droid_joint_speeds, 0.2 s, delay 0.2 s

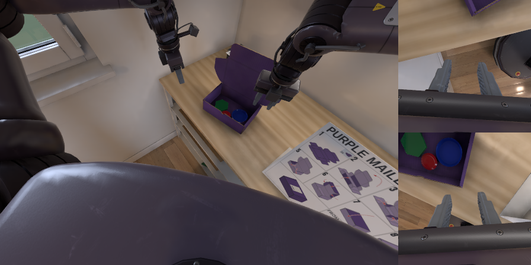R joints 124 29 -121 105 -65 20 -9, 496 -120 223, 11 3 -99, -12 -99 -5, 40. L joints 119 41 -120 92 -71 22 -98, 547 209 229, 8 -11 -99, -85 -52 -1, 40. Torso joints 739. Base. Camera 116 12 630, 45 13 -88, 26 -97 0

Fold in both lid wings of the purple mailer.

[0.00, 0.02, -0.01, 0.00, 0.01, 0.00, -0.02, 0.64, 0.00, -0.02, 0.00, -0.01, 0.00, 0.00, 0.01, 0.64, 0.000, 0.081, 0.225, -0.52]
